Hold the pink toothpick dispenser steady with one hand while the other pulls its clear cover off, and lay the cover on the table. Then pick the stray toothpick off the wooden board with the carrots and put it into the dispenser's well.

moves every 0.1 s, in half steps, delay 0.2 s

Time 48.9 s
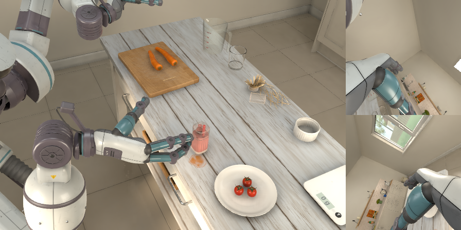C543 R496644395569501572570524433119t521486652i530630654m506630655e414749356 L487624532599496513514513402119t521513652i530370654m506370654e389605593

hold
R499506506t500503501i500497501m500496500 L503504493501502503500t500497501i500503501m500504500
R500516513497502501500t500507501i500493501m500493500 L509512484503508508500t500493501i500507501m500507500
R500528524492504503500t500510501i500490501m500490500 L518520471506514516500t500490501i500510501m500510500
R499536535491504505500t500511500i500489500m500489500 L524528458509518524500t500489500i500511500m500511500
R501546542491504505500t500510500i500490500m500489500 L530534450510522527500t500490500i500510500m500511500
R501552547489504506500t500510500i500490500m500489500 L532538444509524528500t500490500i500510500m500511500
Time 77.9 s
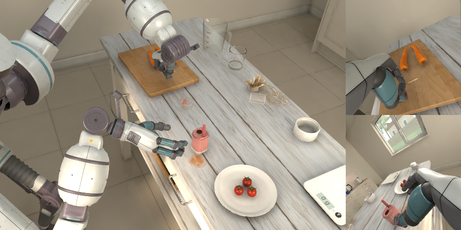C543 R503707443577544546551499414074t521511653i530605655m506605655e412759363 L494727554504599511559506419000t524451633i528436635m509445579e431625588

L507454479485488504500e488486497
L511452472477482507500e488472483
L516452465473480507500e491478485
L517452457471478506500t501496498
L518456451471478506500t501495497i501504498
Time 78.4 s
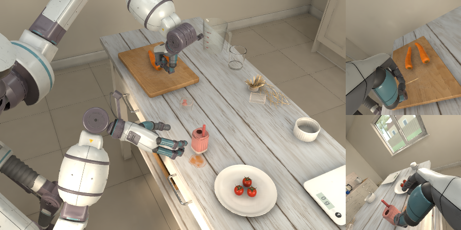C543 R503707443577544546551499414074t521511653i530605655m506605655e412759363 L496717548501600498567498426000t524451633i528436635m509445579e429622587

L520462446470478508500t501494497i501505498
L521466439470476508500t501493497i501505497
L524468434468476507500t501492496i501506497m500499499
L524472432468478507500i501507496
L523476429468478507500
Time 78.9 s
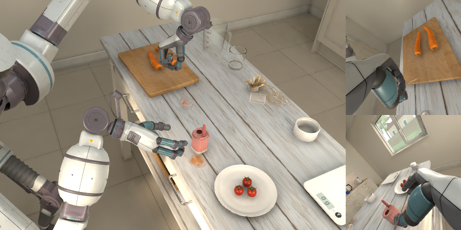C543 R503707443577544546551499414074t521511653i530605655m506605655e412759363 L501706533498596472582485444000t524451633i528436635m509445579e431622585

L525480426471476506500
L526484424471476506500
L525488421468478507500e526532505
L525490421468478507500e527536508
L526494424468476507500
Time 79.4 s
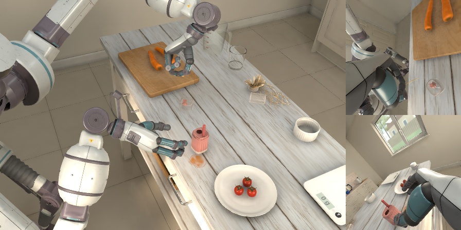C543 R503707443577544546551499414074t521511653i530605655m506605655e412759363 L508699511501585447592479468000t524451633i528436635m509444578e437625582

L525496421468476507500
L523498420469476506500
L524502423469476506500
L522506429468476507500
L521508430468476507500
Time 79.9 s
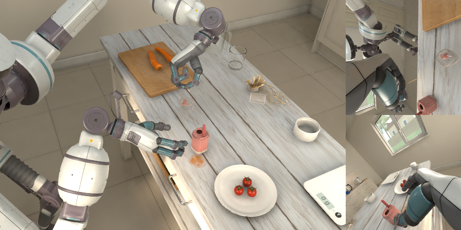C543 R503707443577544546551499414074t521511653i530605655m506605655e412759363 L515697489509568427598480494000t524451633i528436635m509444578e444632582

L520510432469476506500
L518514436469476506500
L516516441469476506500
L515516448469476506500
L511518457471480506500
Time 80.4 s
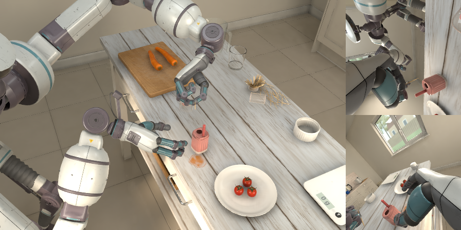C543 R503707443577544546551499414074t521511653i530605655m506605655e412759363 L522698470523547415597489520000t524451633i528436635m509444578e449640583

L510518465476482504500
L508520468486488502500
L507518470493496501500
L505512480
hold
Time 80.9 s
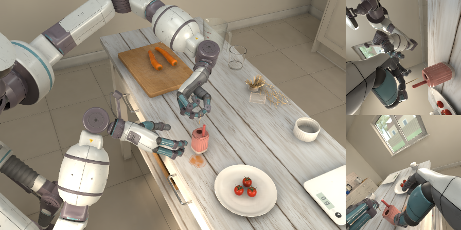C543 R503707443577544546551499414074t521511653i530605655m506605655e412759363 L525701459534531412593498536000t524451633i528436635m509444578e452650586

hold
hold
hold
L496514498
L494526499
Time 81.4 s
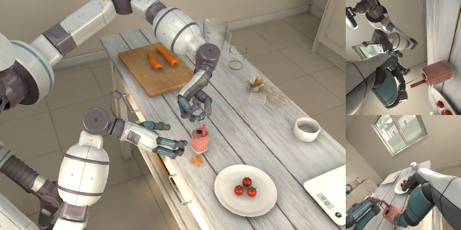C543 R503707443577544546551499414074t521511653i530605655m506605655e412759363 L526702457534531411593499536000t524451633i528436635m509444578e453651585

L496530500
L499528502
L501528503
L501528503
L499526502
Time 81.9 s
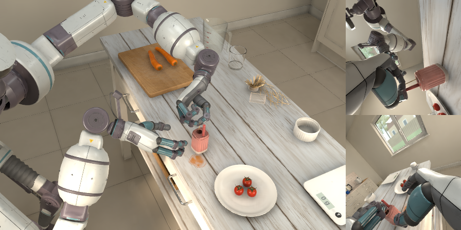C543 R503707443577544546551499414074t521511653i530605655m506605655e412759363 L525709457534531411593499536000t524451633i528436635m509444578e454653585

L499524502
L499514502
hold
L500500500
hold
